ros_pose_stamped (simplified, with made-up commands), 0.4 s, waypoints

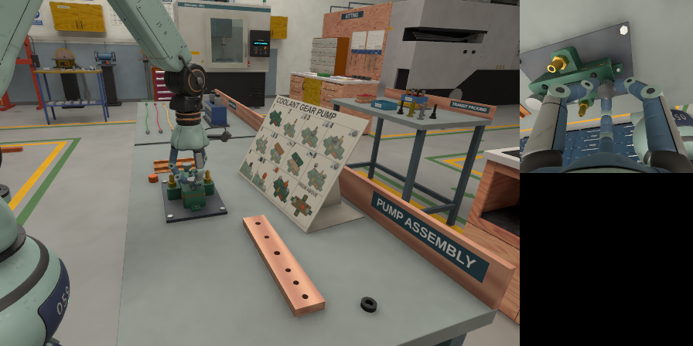R 345 204 89, 0 1 -100, -69 -72 -1, 24, tips 0 -20 146, 17 11 146, -17 10 146. Base. Camera 263 -536 409, 32 87 -38, 94 -33 2
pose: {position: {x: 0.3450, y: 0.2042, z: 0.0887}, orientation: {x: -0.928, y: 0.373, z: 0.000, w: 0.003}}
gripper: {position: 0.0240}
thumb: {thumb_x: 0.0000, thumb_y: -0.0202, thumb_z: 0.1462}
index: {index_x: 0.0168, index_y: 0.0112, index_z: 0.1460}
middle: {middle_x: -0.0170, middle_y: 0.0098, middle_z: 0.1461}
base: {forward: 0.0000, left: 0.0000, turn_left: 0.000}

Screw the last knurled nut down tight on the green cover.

pose: {position: {x: 0.3460, y: 0.2033, z: 0.1003}, orientation: {x: -0.968, y: 0.250, z: 0.003, w: 0.000}}
gripper: {position: 0.0100}
thumb: {thumb_x: 0.0000, thumb_y: -0.0214, thumb_z: 0.1463}
index: {index_x: 0.0180, index_y: 0.0115, index_z: 0.1462}
middle: {middle_x: -0.0182, middle_y: 0.0098, middle_z: 0.1464}
base: {forward: 0.0001, left: 0.0000, turn_left: 0.000}
